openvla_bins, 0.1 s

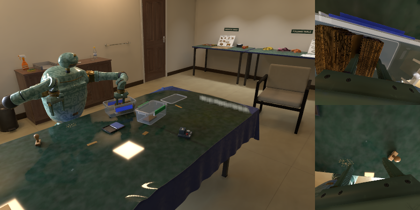R -697 47 1520, 1 93 36, -38 34 -86, 84. L -335 5 1955, -8 95 31, -82 11 -56, 48. Base. Camera 800, -1 -93 -38

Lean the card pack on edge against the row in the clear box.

128 128 128 128 128 128 194 128 128 128 128 128 128 147 128 128 128
